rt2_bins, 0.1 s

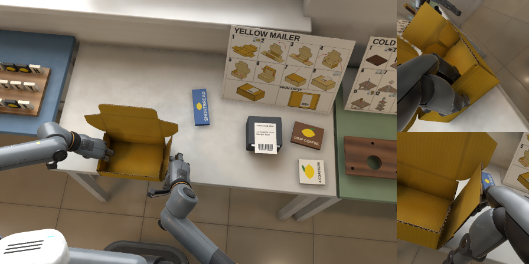R 420 -117 62, 10 33 -94, 99 -13 6, 90, tips 17 -7 124, 28 100 125, 6 100 124, -13 40 67. L 462 134 40, 14 -1 -99, 1 100 -1, 3, tips 16 -45 123, 25 -64 124, 6 -64 123, -14 -43 55. Base. Camera 88 -239 1298, 37 3 -93, 10 -99 1

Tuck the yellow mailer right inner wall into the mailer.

0 128 132 128 117 130 120 16 128 128 128 128 128 128 128 128 128 128 128 128 128 128 128 128 128 128 255 128 128 128 128 128 128 128 128 128 128 128 128 128 128 128
